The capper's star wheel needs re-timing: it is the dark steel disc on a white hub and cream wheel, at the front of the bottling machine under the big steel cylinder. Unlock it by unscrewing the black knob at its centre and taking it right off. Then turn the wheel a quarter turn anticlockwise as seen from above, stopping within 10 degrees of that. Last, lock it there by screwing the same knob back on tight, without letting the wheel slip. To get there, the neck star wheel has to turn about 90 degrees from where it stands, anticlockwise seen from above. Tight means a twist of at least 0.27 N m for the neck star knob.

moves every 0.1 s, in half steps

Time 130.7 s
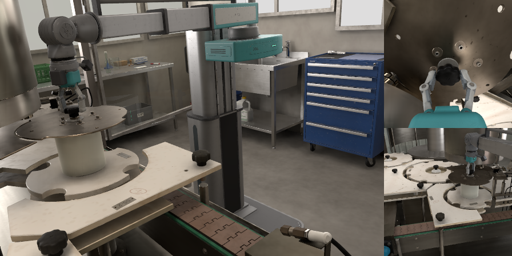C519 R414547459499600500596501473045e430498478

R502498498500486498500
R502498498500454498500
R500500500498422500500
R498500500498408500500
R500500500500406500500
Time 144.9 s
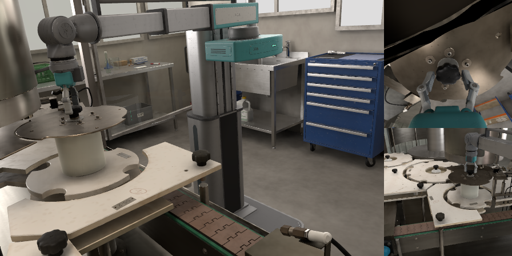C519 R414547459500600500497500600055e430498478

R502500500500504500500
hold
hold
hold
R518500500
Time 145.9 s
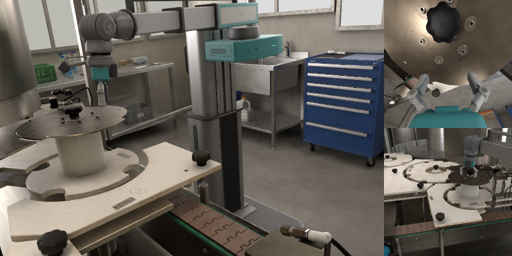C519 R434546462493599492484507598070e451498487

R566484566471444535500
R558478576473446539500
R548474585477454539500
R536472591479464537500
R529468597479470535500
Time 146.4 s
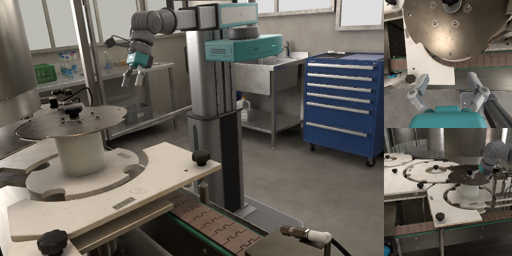C519 R449540484471587461438514577070e477498524

R525466599481476535500
R523466601483478532500
R521466599485480532500
R516468586487484528500
R514474564491488522500
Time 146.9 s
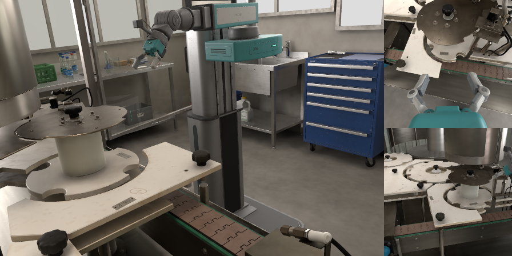C519 R456530513457567440420501559070e491498560

R507484538494494514500
hold
hold
R500500498
hold
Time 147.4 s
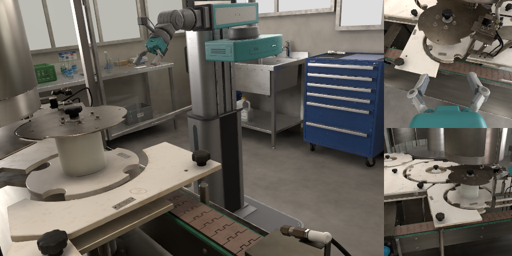C519 R456529516455564438419499558070e493498566

hold
hold
hold
hold
hold
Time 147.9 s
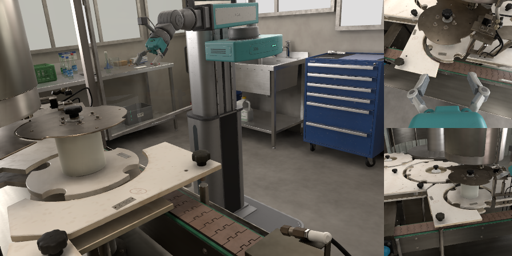C519 R456529516455564438419499558070e493498566

hold
hold
hold
hold
hold
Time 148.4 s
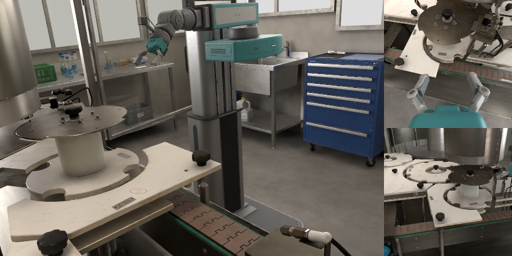C519 R456529516455564438419499558070e493498566

done
